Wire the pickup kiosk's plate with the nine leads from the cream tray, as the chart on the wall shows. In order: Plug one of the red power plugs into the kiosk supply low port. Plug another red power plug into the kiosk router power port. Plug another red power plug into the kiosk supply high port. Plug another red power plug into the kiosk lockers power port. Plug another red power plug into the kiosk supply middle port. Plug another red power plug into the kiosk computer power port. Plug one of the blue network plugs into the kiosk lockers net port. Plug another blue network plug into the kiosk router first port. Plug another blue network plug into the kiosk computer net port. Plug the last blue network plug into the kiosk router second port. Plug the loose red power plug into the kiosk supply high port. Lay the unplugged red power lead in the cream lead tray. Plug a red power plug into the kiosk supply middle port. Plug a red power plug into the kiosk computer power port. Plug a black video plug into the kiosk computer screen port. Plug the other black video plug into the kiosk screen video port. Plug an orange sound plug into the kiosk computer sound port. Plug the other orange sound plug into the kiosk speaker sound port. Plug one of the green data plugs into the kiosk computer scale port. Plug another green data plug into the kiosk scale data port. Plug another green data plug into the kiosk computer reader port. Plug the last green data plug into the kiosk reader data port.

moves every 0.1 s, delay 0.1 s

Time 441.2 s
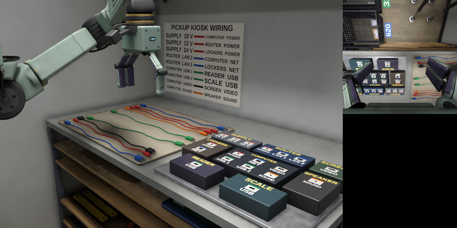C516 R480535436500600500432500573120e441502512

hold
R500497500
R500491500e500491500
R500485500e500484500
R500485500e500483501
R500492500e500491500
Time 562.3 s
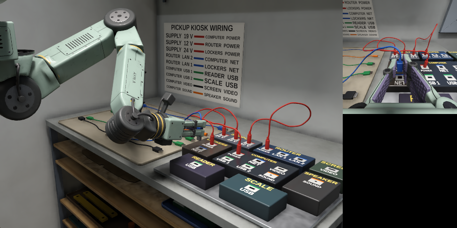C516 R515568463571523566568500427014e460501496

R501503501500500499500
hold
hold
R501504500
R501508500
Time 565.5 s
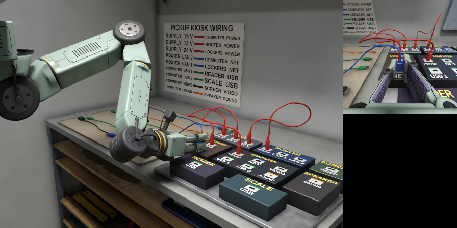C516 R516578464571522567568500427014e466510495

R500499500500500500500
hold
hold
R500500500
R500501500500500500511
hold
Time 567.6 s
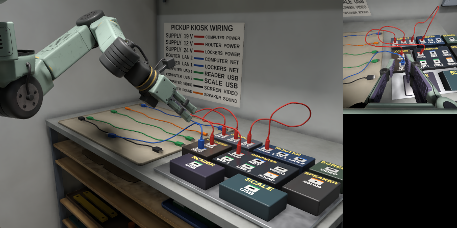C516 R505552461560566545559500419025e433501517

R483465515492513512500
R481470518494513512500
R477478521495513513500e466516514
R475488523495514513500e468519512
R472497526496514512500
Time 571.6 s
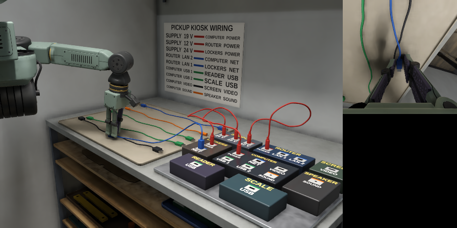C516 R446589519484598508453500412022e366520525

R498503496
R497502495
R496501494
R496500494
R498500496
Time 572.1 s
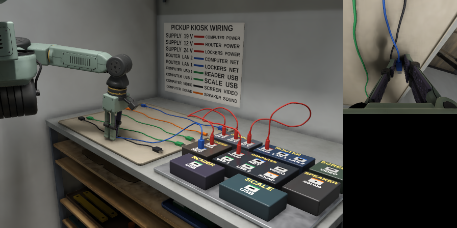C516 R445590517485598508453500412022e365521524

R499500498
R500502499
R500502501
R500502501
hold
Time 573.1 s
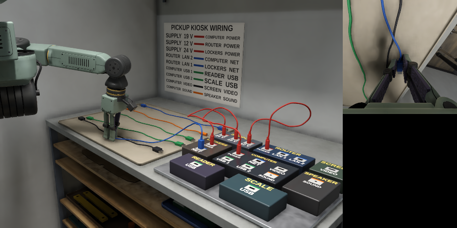C516 R444591515485598508453500412015e365521524

hold
hold
hold
R502492500500497499500
R504483498500493498500
R506474496499489496500
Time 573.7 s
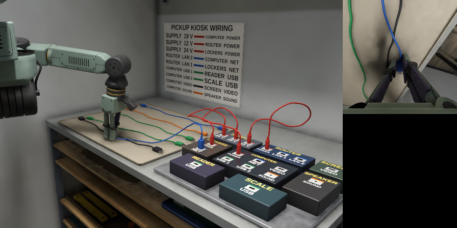C516 R445590515485599508454500411014e365521524

R508467495498487495500
R509460495497486494500
R510455494497485493500
R512452494497484491500
R513451493498484490500
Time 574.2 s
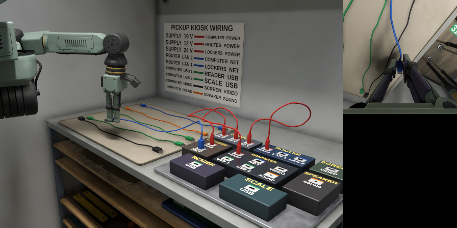C516 R449571513494600502476501403014e363514521

R517453491498484490500
R521457488499485490500
R529465485500486491500e514485500
R535473481500488491500e526496509
R542480478500490491500e534498512
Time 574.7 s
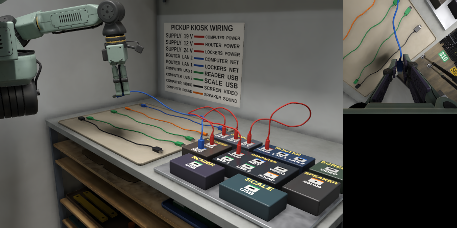C516 R459548508511599501504501400014e364504518

R546484476501490491500e542501514
R547485474501490491500e545497510
R547486474501491491500e547498508
R546487475502491491500e551502507
R547488475502491492500e552500503
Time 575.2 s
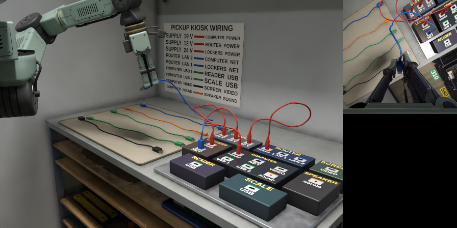C516 R483539495525597506523500403014e386503524

R548490474502492492500e553499499
R547493475503492492500e551498495
R547498475503493491500e551504494
R547502474503494491500e551506491
R549504474503494492500e551503486
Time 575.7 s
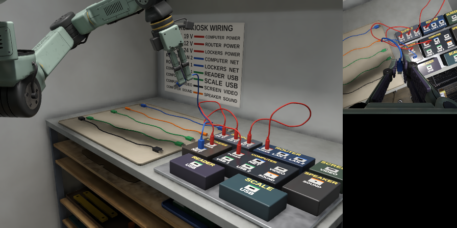C516 R508534482537592515537500407014e415503524

R548504475504494492500e551507484
R548505474504495492500e550506480
R548506474504495492500e544500476
R547505475504495492500e541498473
R546505475505495492500e543509473
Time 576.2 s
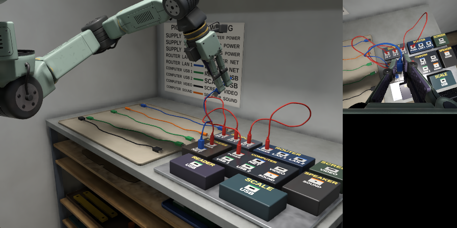C516 R534537468546585525547500412014e442505514

R543508478505495491500e539512474
R538513481506494490500e531508475
R531518485508494487500
R525522487510495486500
R520525491510495486500
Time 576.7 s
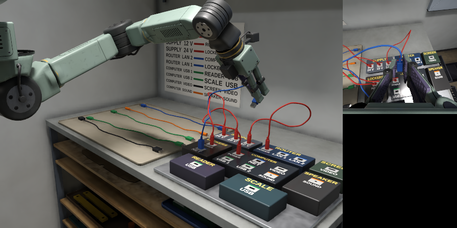C516 R555542457556573539557500418014e461508500

R517528493511495485500
R516530494512494485500
R515529494512495486500e520509476
R515527495511495487500e519510476
R514525498511496488500e517514478
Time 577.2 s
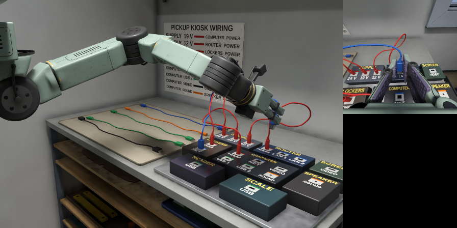C516 R565556452567547557565500424014e471513489

R512523502509498490500e513515484
R510521504508499491500e509509487
R508516506506499493500e507504488
R507513506505500495500e505501490
hold
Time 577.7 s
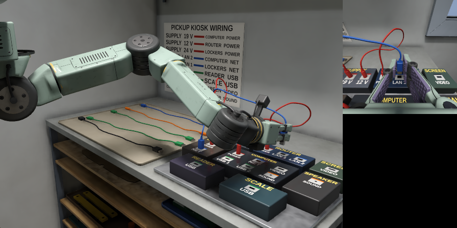C516 R571567453571524566568499427014e478518480

R501502502
hold
hold
R500501500
R499505500
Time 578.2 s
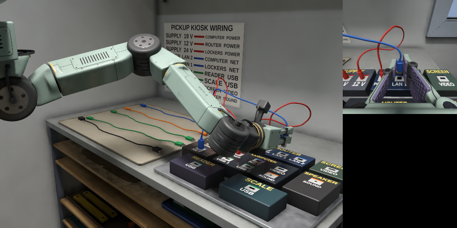C516 R572569454572522566568500427014e479518479

R500509500
R500510500
R500508500
R500506500
R501504500
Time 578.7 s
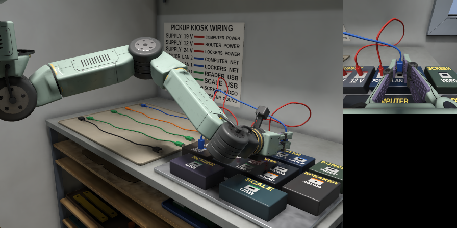C516 R572573454572522566568500427014e479521479

R501504500
R501504500
R500504500
R499504500
R499506499500500501500
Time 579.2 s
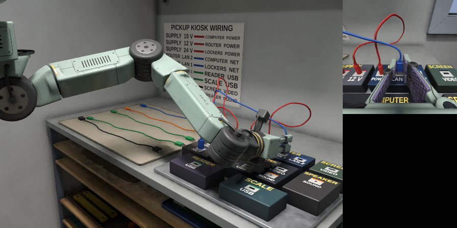C516 R573575454572522566568500427014e480522479

R499508499
R499507499
R499505499499500501500
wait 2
R499507499499500502500
R499510499
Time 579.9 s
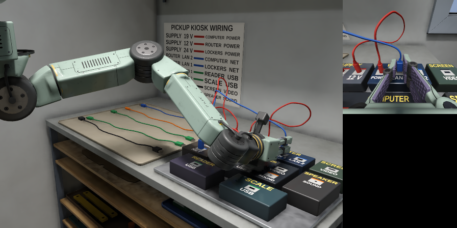C516 R573576454571521567568500427014e480523478

R499512499498500502500
R499513500498500503500
R500515500
R500514500498500503500
R500516500
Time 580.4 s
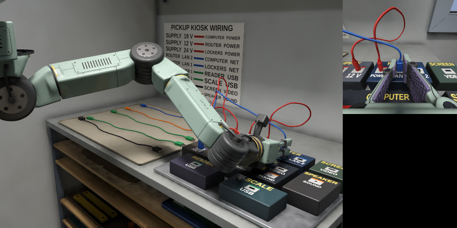C516 R572578454571521567568500427014e480525478

R501518501
R501519501
R501519501497501505500
hold
hold
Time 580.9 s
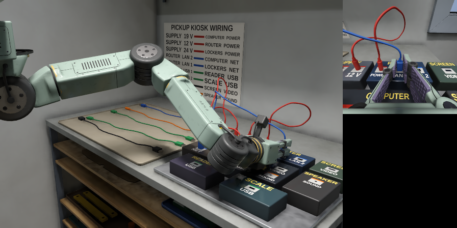C516 R572578454571521567569499427015e481525478

R500511500499500503500
R500505500500500502500
R500501500
R499499500500501501500
hold
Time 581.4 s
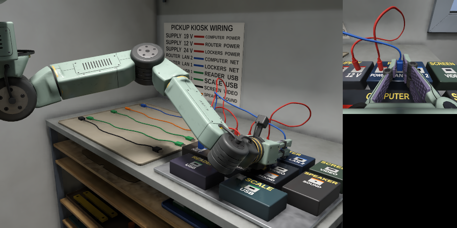C516 R572578454571521567569500427014e480525478

R499499499500500500500
hold
hold
hold
hold
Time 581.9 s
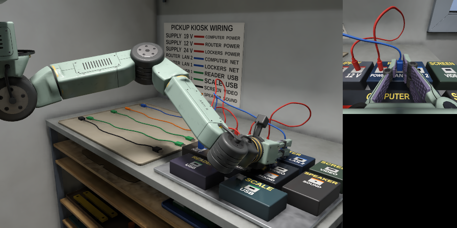C516 R572578454572521566568500427014e480524478

hold
hold
hold
hold
hold
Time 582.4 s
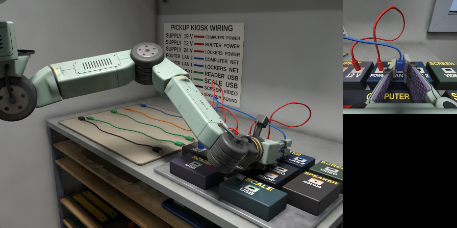C516 R572578454572521567568500427014e480524478

hold
R500500500
R500501500500500500511
hold
hold
hold
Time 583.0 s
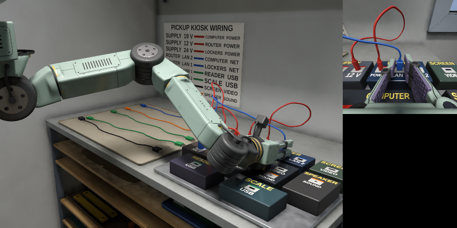C516 R572578454572521566568500427025e480525478

R499499500
R496497497498500502500
R492494493496500504500e498491501
R490488492494499507500e496485502
R489483492492499509500
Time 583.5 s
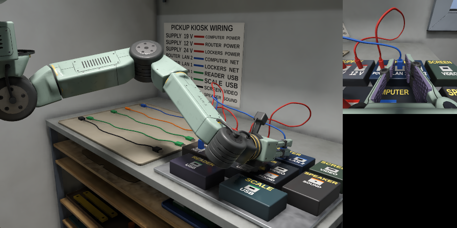C516 R570577452571526566568500427025e480523479

R491478495490498510500
R492474498489497511500
R494470501488496512500
R495467504488495513500
R496467508488493512500
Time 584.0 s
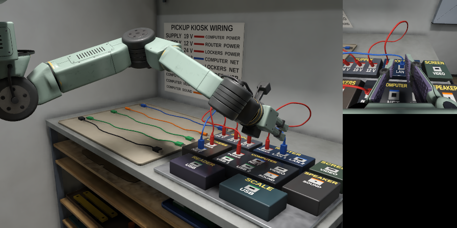C516 R566563451560552561572500430025e475514483

R496466511488491511500
R495465514489489510500
R495465517489488508500
R495467519489487507500
R494468522490486507500
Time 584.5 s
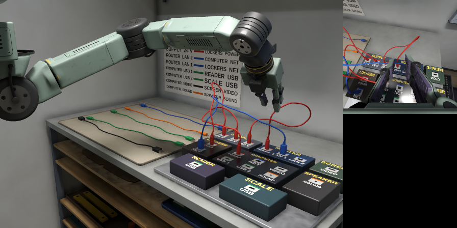C516 R563545458538574556583500445025e473507483

R492474526490486506500
R491480531490486505500
R489488538490485504500
R487495544490484504500
R486499549490484503500
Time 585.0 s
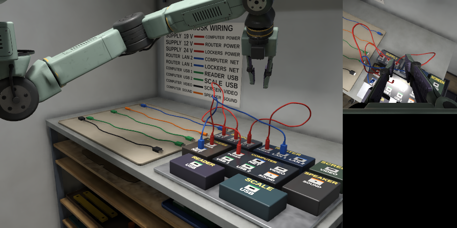C516 R558534474516587547595500469025e471503484

R485501550490485502500
R485502549490485502500
R485502549490485502500
R485502550490484501500
R485503551490484500500
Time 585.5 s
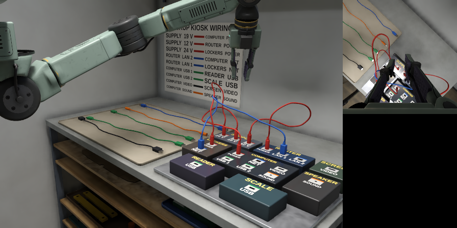C516 R550534500501595532600500496025e465505493

R486503550490484499500
R487505547490484499506
R489510542491484498500
R493517534491485498516
R497525528491485497500
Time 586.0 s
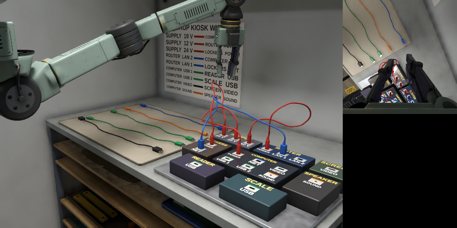C516 R543538524497599513597500526034e462508499

R500532522491485496517
R501536518491484496500
R503538516491484496517
R503538515492485495500
R502539515493486495505
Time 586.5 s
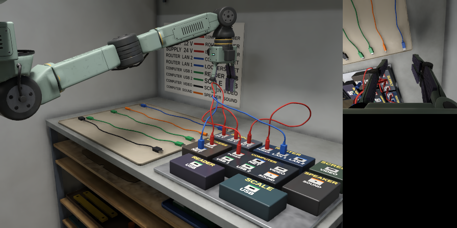C516 R543556535502600495585500552062e461517504

R501537514494487495500
R500533512496489496500
R499528510497491497500
R499523508498493498500
R499513504499496498500
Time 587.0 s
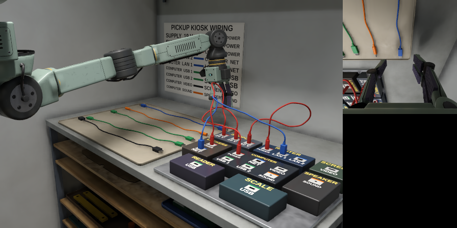C516 R543573542511599488573500569066e456529512

R500504501
hold
hold
R500504500500500500491
R499509500500500500479
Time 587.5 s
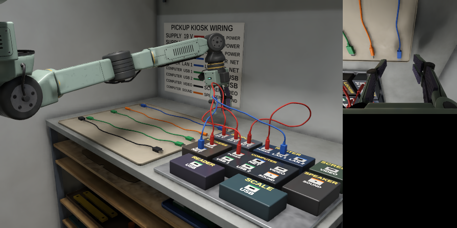C516 R543576542513598488571500570066e454531513

R499513501
R499515501500500500471
R498516501
R498515501500500500481
R499513501
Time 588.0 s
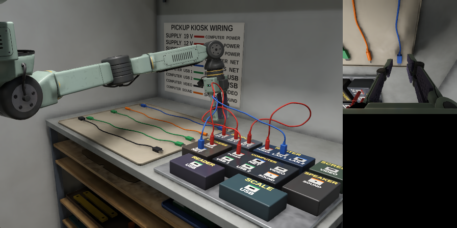C516 R542583543512598488571500570031e452534515

R500512500
R500510500
R500508500
R500507500
R500508500
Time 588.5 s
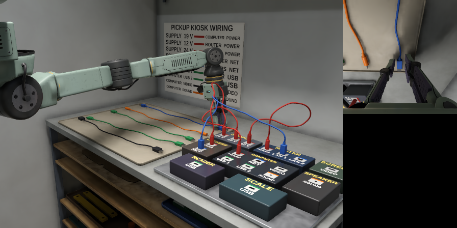C516 R542588543512598488571500570025e451538516

R500507500
R500505500
R500503500
hold
hold
R500501500500500500484
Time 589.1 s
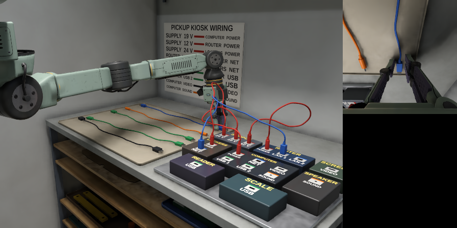C516 R542591543513598488571499570025e451539516

hold
hold
hold
hold
hold
